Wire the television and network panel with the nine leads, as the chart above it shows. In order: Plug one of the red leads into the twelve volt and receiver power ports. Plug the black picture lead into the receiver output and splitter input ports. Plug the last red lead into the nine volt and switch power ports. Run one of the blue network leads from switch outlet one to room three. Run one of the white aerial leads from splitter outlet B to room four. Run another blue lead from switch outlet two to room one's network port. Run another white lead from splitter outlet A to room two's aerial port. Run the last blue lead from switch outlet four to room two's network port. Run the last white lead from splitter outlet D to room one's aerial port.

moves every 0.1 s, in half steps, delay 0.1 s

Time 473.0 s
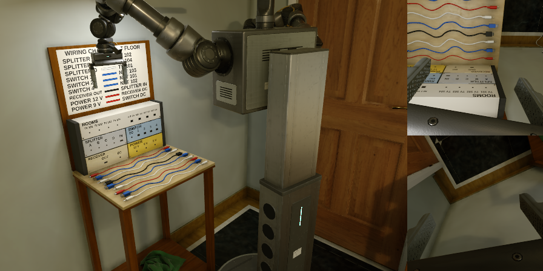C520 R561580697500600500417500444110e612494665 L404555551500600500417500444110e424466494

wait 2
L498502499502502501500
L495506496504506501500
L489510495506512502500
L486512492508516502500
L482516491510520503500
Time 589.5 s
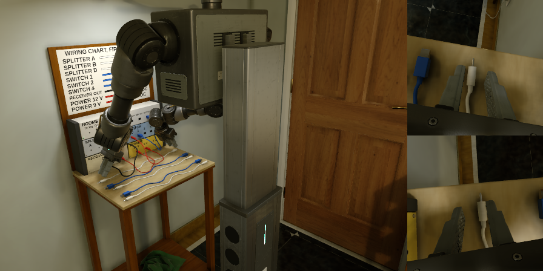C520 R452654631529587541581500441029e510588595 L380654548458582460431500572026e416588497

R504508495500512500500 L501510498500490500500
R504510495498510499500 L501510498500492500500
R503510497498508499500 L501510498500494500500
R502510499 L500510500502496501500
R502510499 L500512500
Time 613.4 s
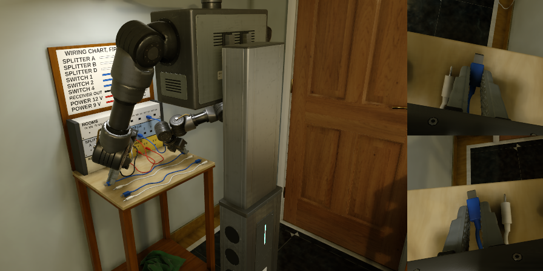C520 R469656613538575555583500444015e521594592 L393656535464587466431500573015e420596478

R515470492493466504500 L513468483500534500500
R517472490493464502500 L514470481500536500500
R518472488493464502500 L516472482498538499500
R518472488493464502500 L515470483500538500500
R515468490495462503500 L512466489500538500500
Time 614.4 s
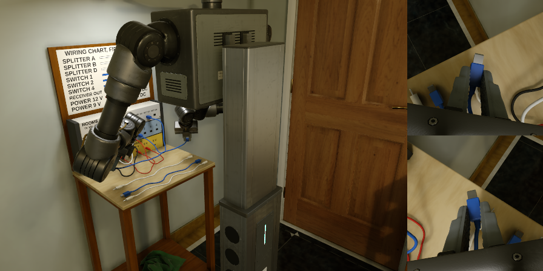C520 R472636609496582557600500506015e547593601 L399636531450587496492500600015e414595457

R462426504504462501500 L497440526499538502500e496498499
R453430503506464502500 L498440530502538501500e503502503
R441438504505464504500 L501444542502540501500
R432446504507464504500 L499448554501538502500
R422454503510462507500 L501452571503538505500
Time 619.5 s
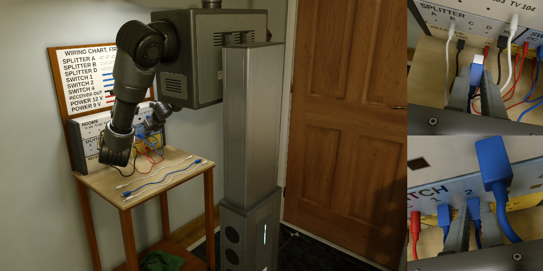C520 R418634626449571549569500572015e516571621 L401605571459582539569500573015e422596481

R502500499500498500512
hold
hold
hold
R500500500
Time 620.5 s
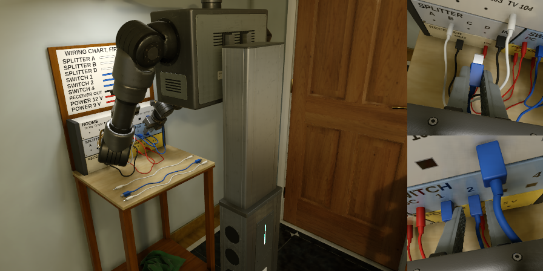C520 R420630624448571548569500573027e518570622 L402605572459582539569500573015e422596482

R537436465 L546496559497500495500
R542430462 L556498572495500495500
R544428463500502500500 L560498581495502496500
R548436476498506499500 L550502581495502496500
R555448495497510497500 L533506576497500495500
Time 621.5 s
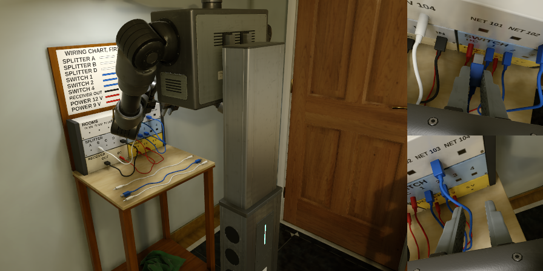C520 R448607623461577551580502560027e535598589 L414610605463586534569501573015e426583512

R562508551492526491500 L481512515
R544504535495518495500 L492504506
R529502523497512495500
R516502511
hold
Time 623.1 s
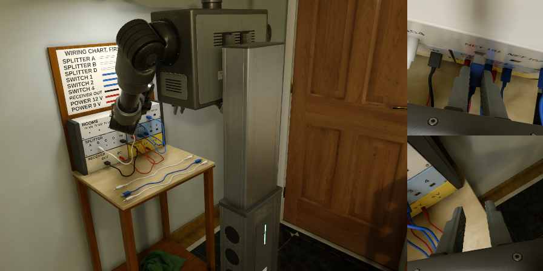C520 R460609634474582551589500545027e536600584 L408613611463586535569500573015e424580516

L491500508
L491500508
L489500509
L489500509
L487500511
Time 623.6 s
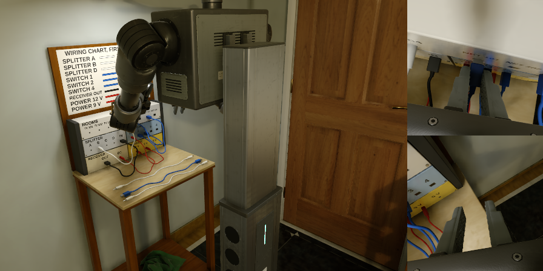C520 R461609634474582551589500545027e536600584 L406613612464587534569500572015e424578517

L484500514502500501500
L483500516
L484500514
L483500516
L478500519
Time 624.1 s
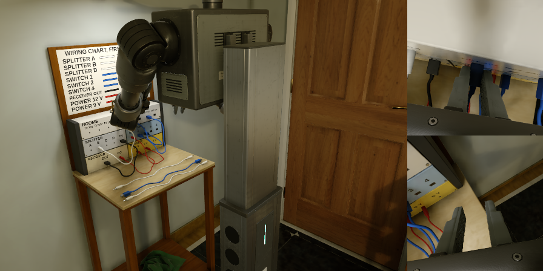C520 R461608633474582551589500545027e536600584 L405613613464587534569500572015e424577519

L475500522
L495504505502500501500
hold
hold
L494502507
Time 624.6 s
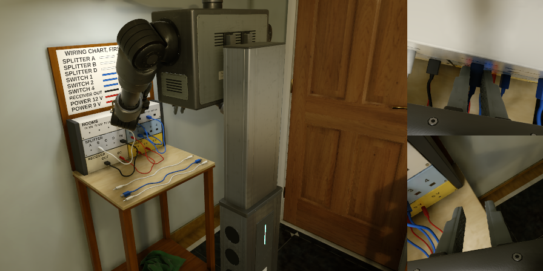C520 R460609634474582551589500545027e536600584 L405613613464587533569501572015e424577518

hold
hold
L495500503504500501500
L498500501
hold
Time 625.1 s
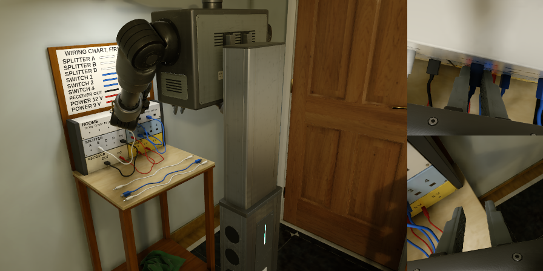C520 R461609634474582551589500545027e536600584 L405613613464587534569500572015e424577518

hold
L500500500500500500500
hold
hold
hold
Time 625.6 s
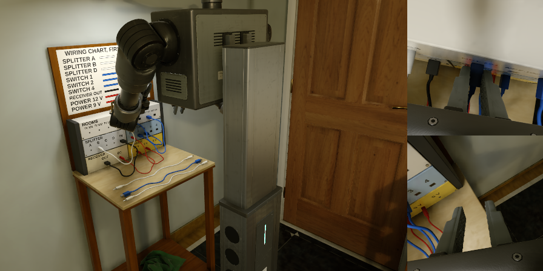C520 R460609634474582551589500545027e536600584 L405613613464587535569500572015e424578518

L500500500500500500512
hold
hold
hold
hold
L502494499
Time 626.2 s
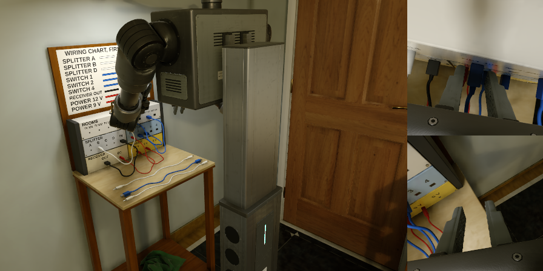C520 R460609634474582551589500545027e536600584 L405613613464587535569500572027e424578518

L503486497
L509472490499498502500
L518460482
L534454468500494500500
L546454455500490500500
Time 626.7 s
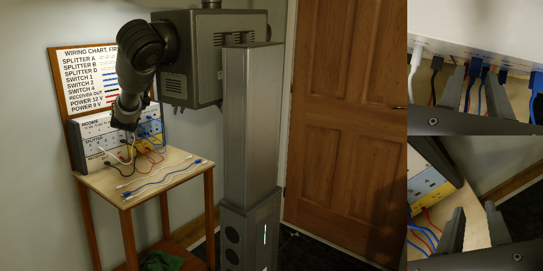C520 R460609634474582551589500545027e536600584 L408606610463586534568500573027e424578517

L555464447500486500500
L555478447500484500500
L544490456500486500500
L530496469498490499500
L515500483
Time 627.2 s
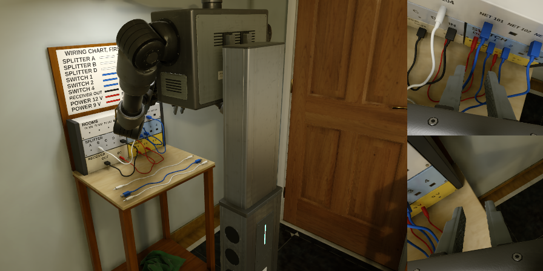C520 R461609634474582551589500545027e536600584 L421599598460586531560500580027e428584513

hold
hold
hold
hold
B497500508
B491500525
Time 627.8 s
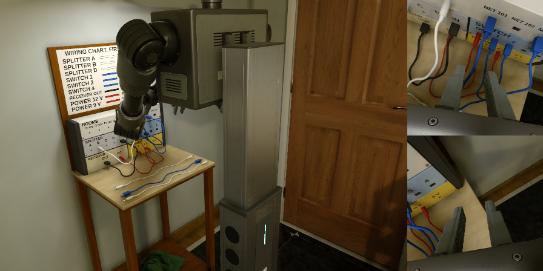C520 R460609634474582551589500545027e536600584 L422599597459587529558500581027e429584512

R499498498 L499498496 B485499543
B482499552
R498496491 B482499552
B485499542
R501502504 L499502504500498500500 B492500524
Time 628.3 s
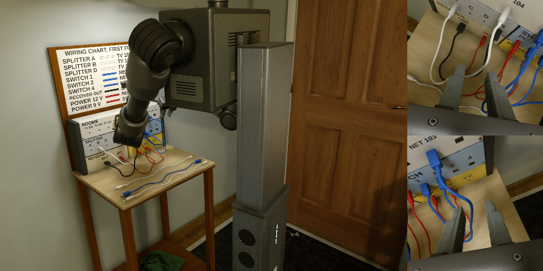C520 R444608616466582546581500559027e528600581 L413599574455587522544500590027e433584494

R502504509 L500502508
R502504509 L500502508500500500500
hold
hold
hold
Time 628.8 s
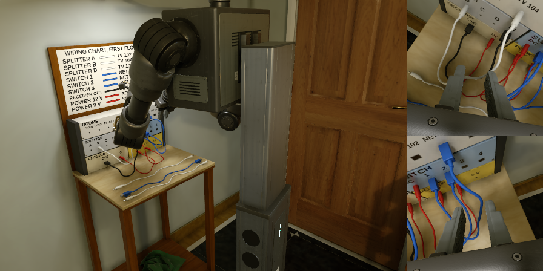C520 R442609615465582545579500561027e527600580 L411599572455587521542500591027e434584490

hold
hold
hold
R511506497500504500500 L496506491500498500500
R524510490500510500500 L494514476499494502500
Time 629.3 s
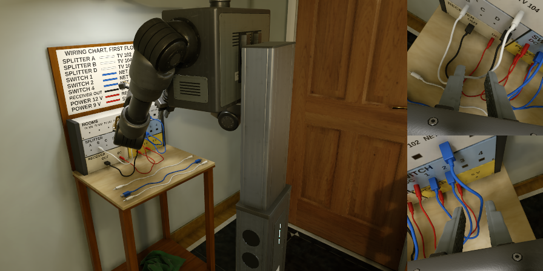C520 R443609615465582545579500561027e527600580 L412599571454586521542500591027e434584490

R544518485500518500500 L490526456501490502500
R559526481500524500500 L486536440501486504500
R575536478500530500500 L481546426501482504500
R582542473500534500500 L480554415500480506500
R577546476498536499500 L478556410502478507500
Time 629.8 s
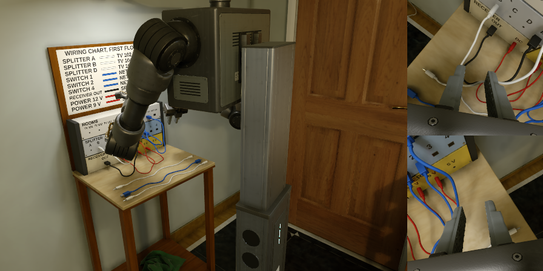C520 R457616610475582552590500544027e538600585 L408608557449585516530500595027e430588478

R566546479496538499500 L477556412500476506500
R545544488496538499500 L480556426501476504500
R529544494496538499500 L483556441501472502500
R515544500496538501500 L489552459499470502500
R510544501496538501500 L492550477499466502500
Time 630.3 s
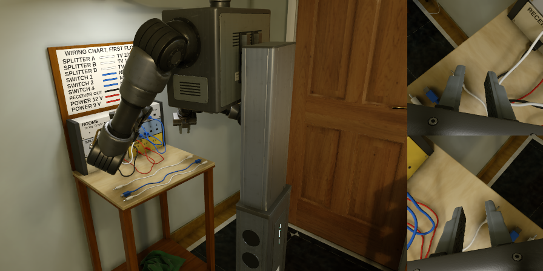C520 R470627607493583555599501511027e547599587 L403623538443582505508500600027e423590460

R510544503496536501500 L495550488500464500500
R508544500494536500500 L500550494500464500500
R508542500494536500500 L502548494498464499500
R506540500496536501500 L501546496500464500500
R506542500496536501500 L501548496501464498500
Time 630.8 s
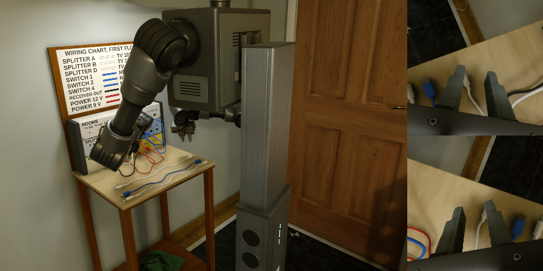C520 R472639607511585551597501477027e542600586 L402636535444582485475500597027e424590465

R509542498496536501500 L501548496500464500500
R509544498496536501500 L501550496500464500500
R507542498496536501500 L501546496500466500500
R504536499496532501500 L501542496500470500500
R504530499496528501500 L503536497500474500500
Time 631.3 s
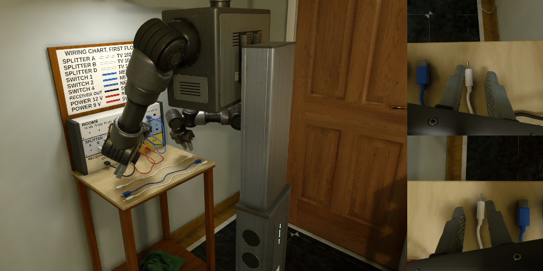C520 R474650607526587541585500447027e537600583 L402649534452582468445501584027e430590474

R502522499498520501500 L502526499502480501500
R502516499499512502500 L502516499502486501500
R502508499499506502500 L501508498
hold
L500500500
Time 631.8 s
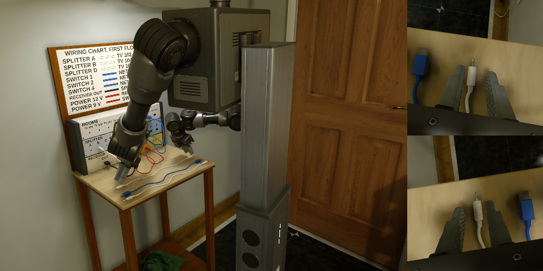C520 R475655607530588536577500436027e535601582 L402654533456582462435500576027e433590479

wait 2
R500502500500502500495 L500502500500498500495
R501504498500506500500 L500506500500494500500
R499508498500510500500 L500508500500492500500
R499510498501512498500 L501510498501492498500
R499510498501510498500 L501510498499492498500
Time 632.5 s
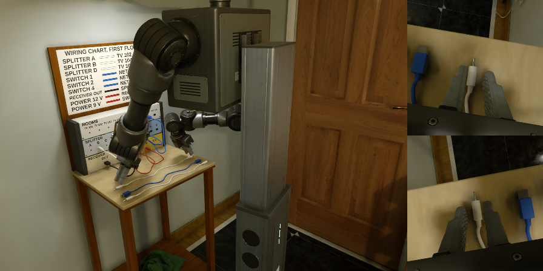C520 R475656606531588535574500433022e534601581 L402655533458582461432500574022e434589480

R500510500 L501512498
R502510501 L500510500500498500500
R502510501502500499500 L502510501
R500510500 L502510501
R499510502502500499500 L500510500
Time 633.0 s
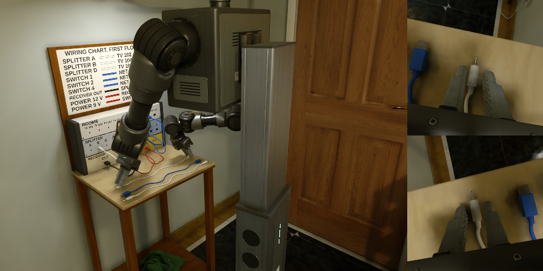C520 R475659606534588534571500430022e532601582 L403658533460582459429501571022e435589482

R500510500 L499512498
R500508500501500498500 L500510500
R501506498501500498500 L500508500
hold
R500500500
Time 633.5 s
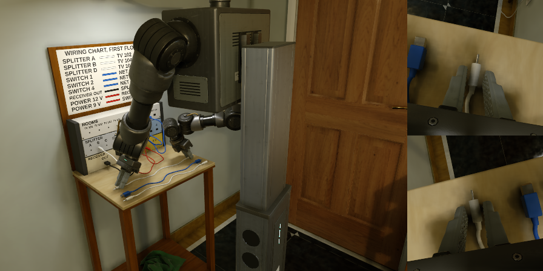C520 R475661606536587535571499429022e531600583 L403661533460582459429501571022e436589483

hold
hold
R500500500500500500478 L500500500500500500478
hold
hold
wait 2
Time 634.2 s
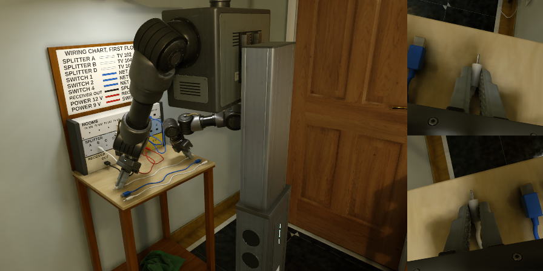C520 R475661606536587535571499429011e531600583 L402661533460582459429501571011e436589483

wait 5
R500494500 L500494500
R500488500 L501486498
R502480499500496500500 L501478496500504500500
R503474497500490500500e517500507 L501472496500510500500
R505470497500482500500 L502468494500520500500
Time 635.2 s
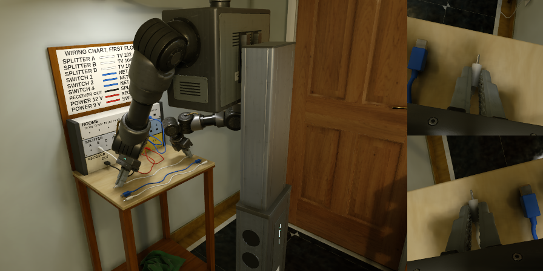C520 R475659606535587535572499430011e532600582 L403658533460582460430501572011e435589482

R507470498500476500500 L502466492500526500500
R507470498500470500500 L505466491500532500500
R507472496500466500500 L505468491500536500500
R510474494501464498500 L505468491499540502500
R508474494500464500500 L502466492500538500500
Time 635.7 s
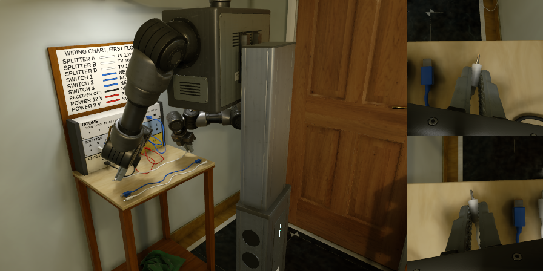C520 R477651606526587542586500449011e539600585 L403650531451582472450500587011e430592470

R505472495500464500500 L500456500498538499500
R502472499500466500500 L495446511498538499500
R498466501501464498500 L491432524500538500500e475488485
R489462503500464500500 L486422535500538500500
R479456507500464500500 L480420540500538500500
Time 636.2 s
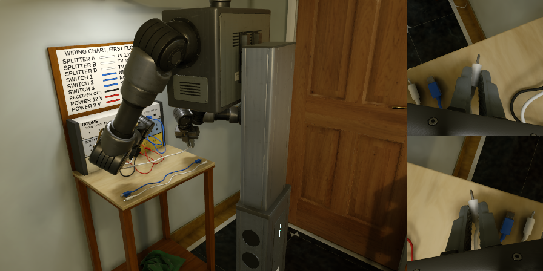C520 R478643605511587549598499480011e547599587 L403637533444582491484500599011e424591461

R474452511502464501500 L478426540500538500500
R470450510502464501500 L473438538499540502500
R468450510500464500500 L467450534499540502500
R465448507500464500500 L464460531500538500500
R457448504502464501500 L462466531502538501500
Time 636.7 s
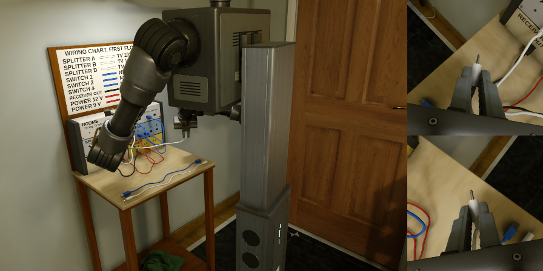C520 R471631607494587549599500512011e548600585 L397619543444582510519501598011e423590462

R445450497504464501500 L460468530502540501500
R434454492504464501500 L462468531500540500500
R419454485503464503500 L463470529500538500500
R408454480505464504500 L463474529499536502500
R405456475505466504500 L467494528499532502500
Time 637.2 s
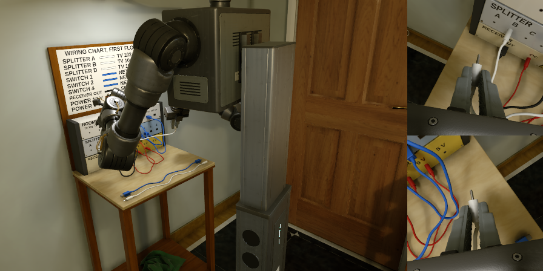C520 R455618605477586546590500544011e537601581 L387610551452583529553500585011e430593466

R407458476505466504500 L470516527500526500500
R413460475503468505500 L470544525502516501500
R427466479503472505500 L470568525502510501500
R447474483503480503500 L470580525e463484490
R467484491503488503500 L469580529e470482502
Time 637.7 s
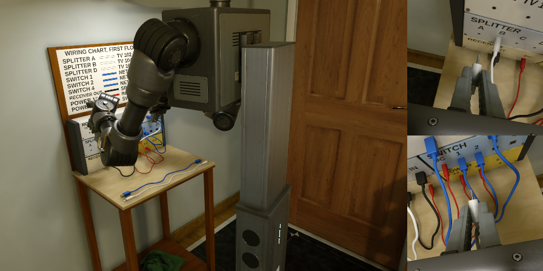C520 R432607600462583541573500568011e518599578 L379617558458582538569501573011e428591469

R484492498501494502500 L471568529e475480514
L472548525
L478532519
L484520512
hold
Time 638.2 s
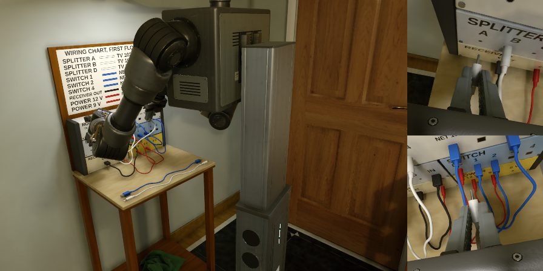C520 R427605599458582540569500572011e515598578 L371633565459582539569501572011e422586472

L499502502
hold
L500500500
hold
hold
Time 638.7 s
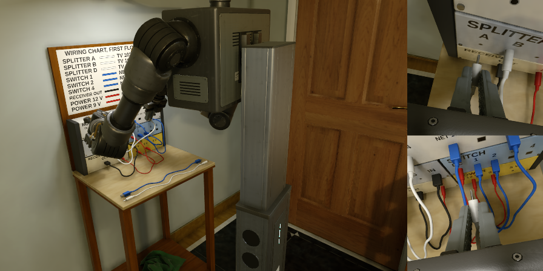C520 R427605598458582540569500572011e515598578 L370634566459582539569500572011e422585473

L498500501
L495500505
L494498507
L493498509499500502500
L491498508
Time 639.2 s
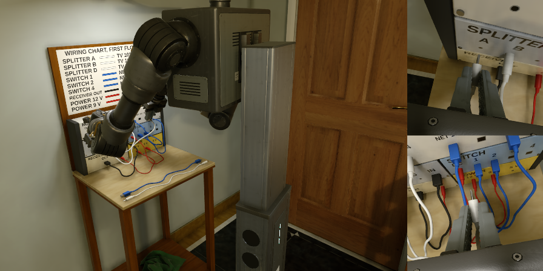C520 R427605598458582540569500572011e515598578 L369634567459582539569501572011e421584474

L491500508
L492500506
L492500506
L492498506
L491498508
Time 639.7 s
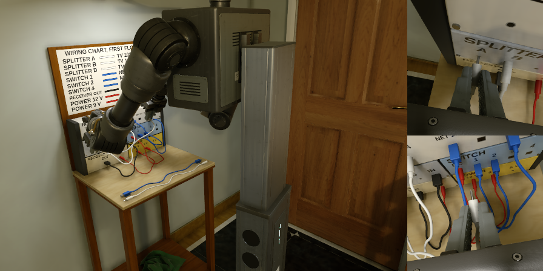C520 R427605598458582540569500572011e515598578 L367634569458582539569501572011e420583477

L489498509
L488498511
L488498511
L486500513
L484500514
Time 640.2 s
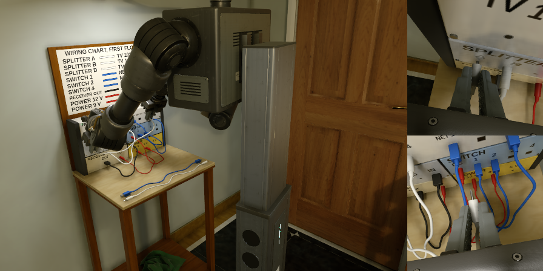C520 R428605598458582540569500572011e515598578 L366634570459583538569501572011e419581479

L481500515
L484500514
L497502503502500501500
hold
L497502503
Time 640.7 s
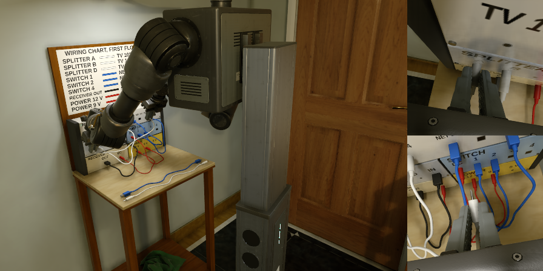C520 R428605598458582540569500572011e515598578 L365634571459583538569501572011e419579481

hold
hold
hold
L499500502501500502500
L502500499
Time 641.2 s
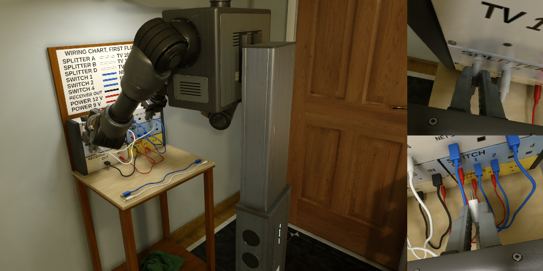C520 R428605598458582540569500572011e515598578 L365634571459583538569501572011e419580480

L502500499502500501500
hold
hold
hold
L502500499500500500513
hold
